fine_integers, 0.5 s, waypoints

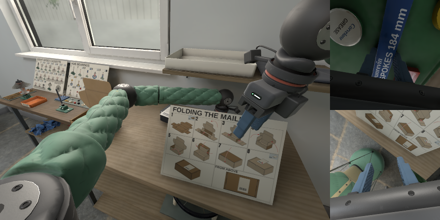R 461 53 1115, 9 18 -98, 90 -44 0, 48. L 858 199 779, 0 0 -100, -94 -34 0, 33. Base. Camera 137 54 1326, 69 50 -52, 58 -81 0
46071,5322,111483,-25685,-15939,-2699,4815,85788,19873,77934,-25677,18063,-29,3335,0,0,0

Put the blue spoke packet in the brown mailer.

46065,5315,111486,-25682,-15938,-2714,4815,84847,20651,80461,-25719,18096,-426,2175,-2,1,-2
